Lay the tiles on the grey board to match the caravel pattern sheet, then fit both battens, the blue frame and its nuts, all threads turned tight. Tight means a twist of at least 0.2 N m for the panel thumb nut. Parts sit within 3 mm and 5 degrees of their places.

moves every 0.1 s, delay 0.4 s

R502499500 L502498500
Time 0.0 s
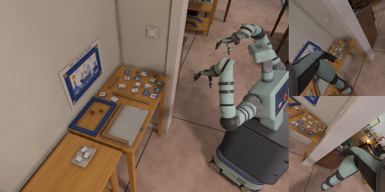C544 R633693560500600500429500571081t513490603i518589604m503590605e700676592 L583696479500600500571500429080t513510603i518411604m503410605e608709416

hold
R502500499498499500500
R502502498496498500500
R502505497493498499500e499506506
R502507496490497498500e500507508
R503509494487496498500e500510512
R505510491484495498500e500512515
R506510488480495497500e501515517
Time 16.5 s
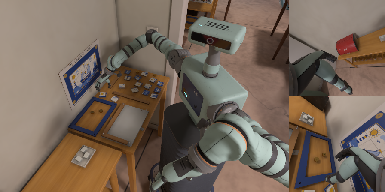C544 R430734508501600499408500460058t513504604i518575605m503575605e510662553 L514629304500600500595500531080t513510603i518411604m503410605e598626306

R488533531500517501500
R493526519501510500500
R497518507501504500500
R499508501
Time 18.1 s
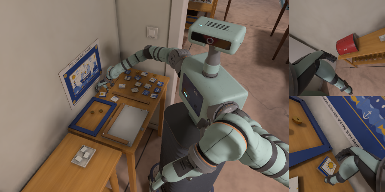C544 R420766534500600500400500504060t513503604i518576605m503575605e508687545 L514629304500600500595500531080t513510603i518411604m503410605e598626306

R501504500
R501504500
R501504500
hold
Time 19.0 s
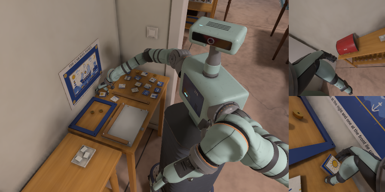C544 R420770534499600501400499505060t512502604i518576605m503575605e507691543 L515629303500600500595500531080t513510603i518411604m503410605e598626306

hold
hold
Ri500496500m500498500
Rt500502499i500494500m500495500
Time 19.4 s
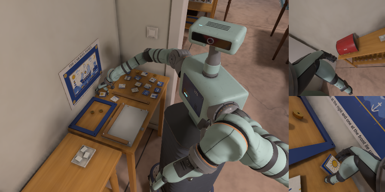C544 R420770534499600501400499505060t513503605i518576605m504575605e507691543 L514629303500600500595500531080t513510603i518411604m503410605e598626306

Ri500494501
Rt500503500i500494501m500495500
Rt500505500i500495500m500495500
Rt500505500m500495500
Rt500505500i500496500m500495500
Rt500499500i500501500m500495500
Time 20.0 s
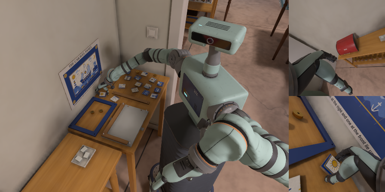C544 R420770534499600501400499505054t513505604i518570605m504573605e507691543 L514629303500600500595500531080t513510603i518411604m503410605e598626306

Rt500504500i500498500m500499500
Rt500512499i500493499m500497499
Rt501521498i500488498m500495499
Rt501522497i500486498m500494499
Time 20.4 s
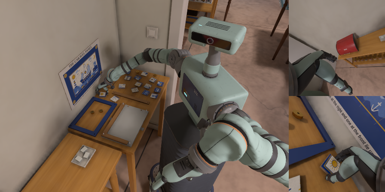C544 R420770534499600501400499505048t513508604i518568606m504568605e507691543 L514629303500600500595500531080t513510603i518411604m503410605e598626306

R501497500t501522496i499485497m500492498
R501486500t501522496
R501473499500498500500
R503469495500492500500
R506473490500486500500
R507482485500478500500
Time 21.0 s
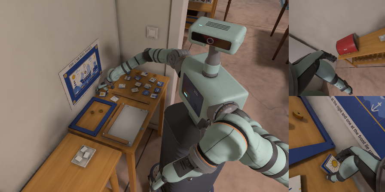C544 R420770534500600501400500505045t513510605i518567605m504567605e507690543 L514629303500600500595500531080t513510603i518411604m503410605e598626306

R508490481499471499500
R509495479499468499500
R508497478499468500500
R508498478500468500500
